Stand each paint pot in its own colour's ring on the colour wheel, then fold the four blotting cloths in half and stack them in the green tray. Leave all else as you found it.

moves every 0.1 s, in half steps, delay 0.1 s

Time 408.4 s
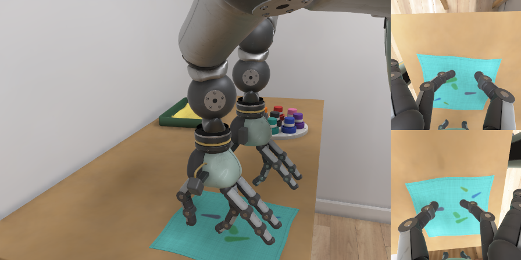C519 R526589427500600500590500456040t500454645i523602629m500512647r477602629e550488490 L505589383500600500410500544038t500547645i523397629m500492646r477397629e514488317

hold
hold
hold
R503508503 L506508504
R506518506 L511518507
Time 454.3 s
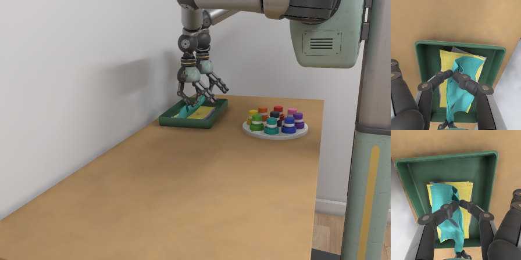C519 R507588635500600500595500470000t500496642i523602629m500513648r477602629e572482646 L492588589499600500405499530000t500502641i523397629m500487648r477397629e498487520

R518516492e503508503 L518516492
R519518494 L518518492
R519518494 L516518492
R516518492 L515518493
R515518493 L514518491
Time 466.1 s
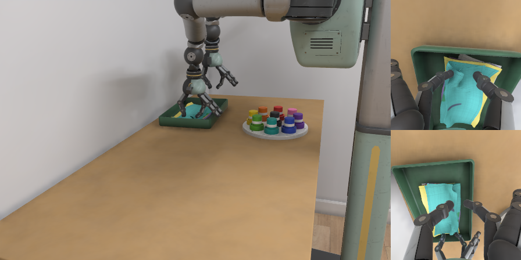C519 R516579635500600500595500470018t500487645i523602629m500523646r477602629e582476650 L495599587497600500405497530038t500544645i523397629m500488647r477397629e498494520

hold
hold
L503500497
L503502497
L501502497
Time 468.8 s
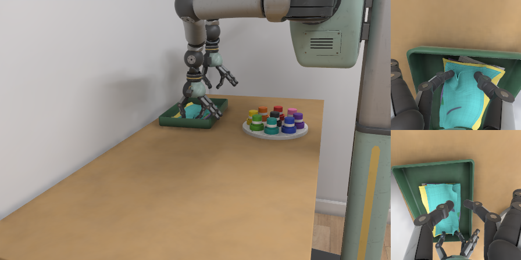C519 R516579635500600500595500470018t500487645i523602629m500523646r477602629e582476650 L495601587497600500405497530043t500550645i523397629m500489646r477397629e498495520

Lt500505500
Lt500504500
hold
Lt500503500
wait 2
Lt500486501
Lt500486501
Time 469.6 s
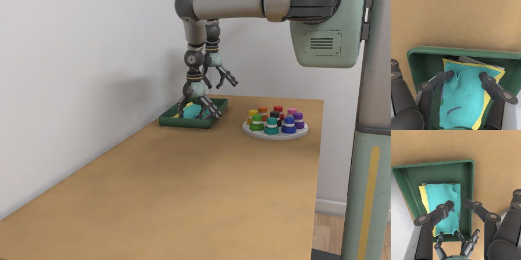C519 R516579635500600500595500470018t500487645i523602629m500523646r477602629e582476650 L495601587497600500405497530048t500554645i523397629m500489646r477397629e498495520

hold
Lt500493499
hold
hold
Lt500499500
hold
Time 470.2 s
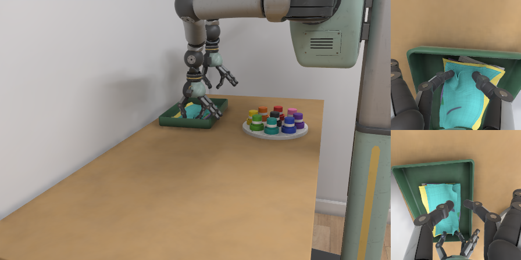C519 R516579635500600500595500470018t500487645i523602629m500523646r477602629e582476650 L495601587497600500405497530034t500541645i523397629m500489646r477397629e498495520

hold
L501500497499500496500
L501500497497500491500
L499500498497500491500
L501500497
hold
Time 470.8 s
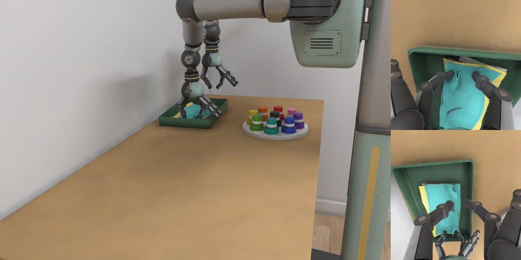C519 R516579635500600500595500470018t500487645i523602629m500523646r477602629e582476650 L495601587503600499405503530034t500541645i523397629m500489646r477397629e499496521

L501500497
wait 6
Lt500510500
hold
Lt500510500
L501502496t500507500
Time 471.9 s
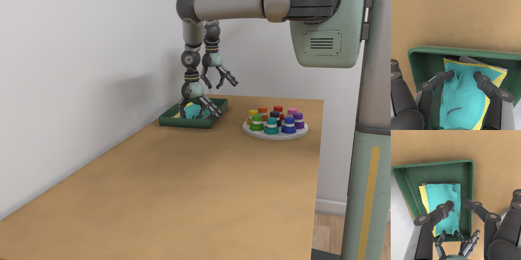C519 R516579635500600500595500470018t500487645i523602629m500523646r477602629e582476650 L495601587503600499405503530041t500548645i523397629m500490646r477397629e499496521

Lt500506500
L501500496
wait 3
Lt500503501
hold
hold
Lt500504500
Lt500504500
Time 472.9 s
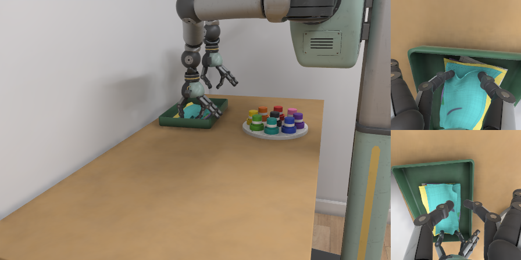C519 R516579635500600500595500470018t500487645i523602629m500523646r477602629e582476650 L495602587502600499405503530049t500556646i523397629m500490646r477397629e499496521

Lt500504500
Lt500504500
Lt500504500
Lt500504500
Lt500504500
Lt500504500
Lt500505500
hold
Lt500505499
Lt500505499
Lt500505499
hold
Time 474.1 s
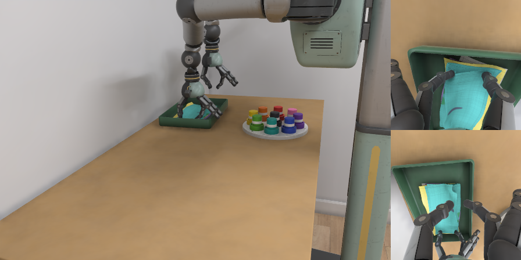C519 R516579635500600500595500470018t500487645i523602629m500523646r477602629e582476650 L495602587502600499405503530057t500565646i523397629m500490646r477397629e499496521

Lt500504499
Lt500504499
hold
Lt500504499
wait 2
Lt500503500
hold
Lt500503499
Lt500504499
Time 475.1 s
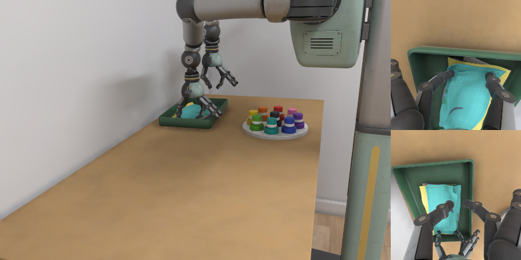C519 R516579635500600500595500470018t500487645i523602629m500523646r477602629e582476650 L495602587502600499405503530065t500572645i523397629m500490646r477397629e499496521

hold
L501496497
L501492497
L501488497
L501484497
L501478497
L502474499
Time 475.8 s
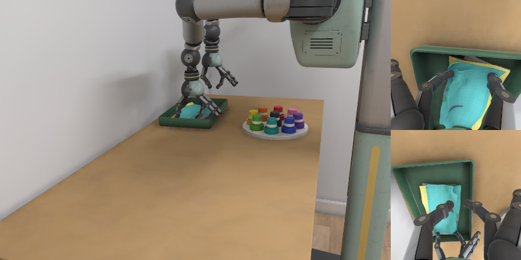C519 R516579635500600500595500470018t500487645i523602629m500523646r477602629e582476650 L495599587503600499405503530068t500574644i523397629m500489647r477397629e498494521

L501470497
L501474496
L501486496
hold
hold
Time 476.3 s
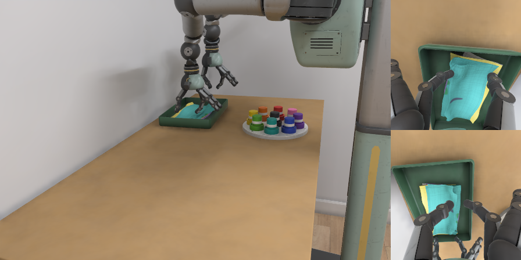C519 R516579635500600500595500470018t500487645i523602629m500523646r477602629e582476650 L495594587503600499405503530068t500574644i523397629m500489647r477397629e498492520

R503492497t500491500m500498500 L503490495t500480503m500472500
R505486496t500487500m500501500 L503482495t500472501m500468500
R508478497t500485500m500505500 L504470494t500479500m500471499
R510472499500502500500t500486500m500509500 L506462492501502502500t500491498m500481499
R516466497t500487500m500511500 L507450489t500502499m500486500
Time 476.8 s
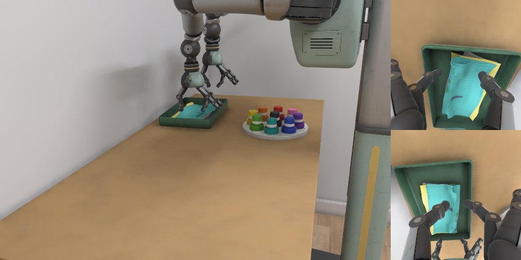C519 R517576635500600500595500470033t500475645i523602629m500525646r477602629e584474650 L496589587503600499405503530075t500551646i523397629m500458647r477397629e497488518

R521462495500502500500t500487500m500512500 L508442485t500508499m500487500
R532460494t500488500m500512500 L513436475500502500500t500508500m500490500e494444477
R540462493500502500500t500488500m500512500 L519438462e491438467
R546464493500504500500t500488500m500511500 L523442450500502500500t500503500
R547468490t500487500m500511500 L527450442502504499500
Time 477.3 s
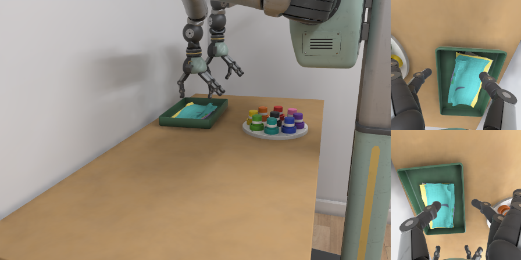C519 R525567634499600500595501468068t500457645i523602629m500543647r477602629e594470653 L499574580501600499405502532098t500558645i523397629m500443647r477397629e494475510

R549472490501502497500t500487500m500511500 L526458439e490452451
R547474490t500488500m500511500 L526460439500502500500e495448453
R550472492500502500500m500507500 L530458437501502502500e494460451
R551474494500504500500e546482504 L530458439
R546476493e537476498 L525462443498502501500
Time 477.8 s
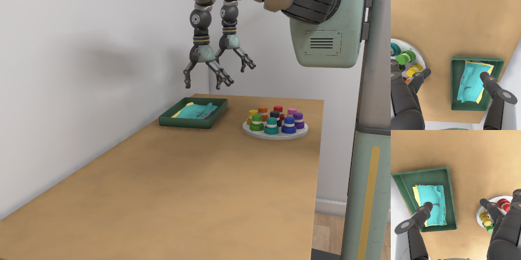C519 R538560633499600500594501466098t500442645i523602629m500557647r477602629e606468655 L506563565500600500406500534099t500559645i523397629m500442647r477397629e491464495

R541476490e534484499 L523466448
R535482492499502498500 L519474456500502500500
R528486495 L515478463e503474472
R520488496 L510482473500502500500e509470482
R514490497 L509488482e509476489
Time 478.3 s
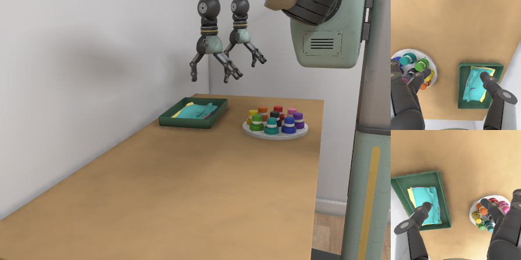C519 R547555631500600500593500464099t500440645i523602629m500557647r477602629e614466656 L511555553499600500407499536099t500559645i523397629m500442647r477397629e491456486

L505494490e505490496
hold
R501498496
hold
hold
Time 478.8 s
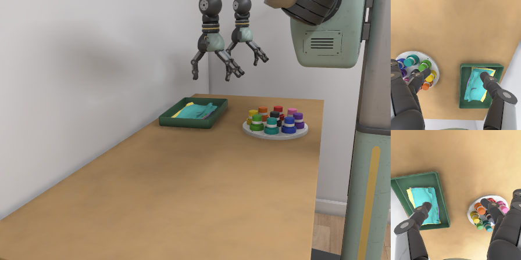C519 R548554631500600500593500464099t500440645i523602629m500557647r477602629e615467656 L512554552500600500407500536099t500559645i523397629m500442647r477397629e492455485

hold
hold
hold
hold
hold
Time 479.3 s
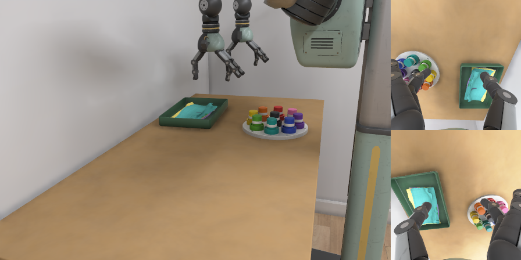C519 R549554631500600500593500464099t500440645i523602629m500557647r477602629e615467656 L512554552500600500407500536099t500559645i523397629m500442647r477397629e492455485

hold
R501498497
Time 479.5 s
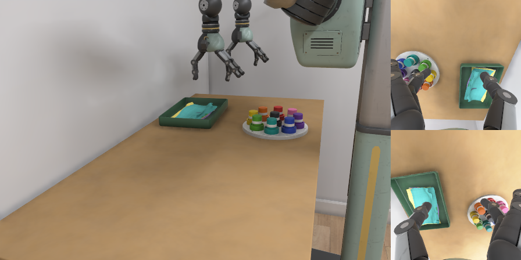C519 R548554631500600500593500464099t500440645i523602629m500557647r477602629e615467656 L512554552500600500407500536099t500559645i523397629m500442647r477397629e492455485

done
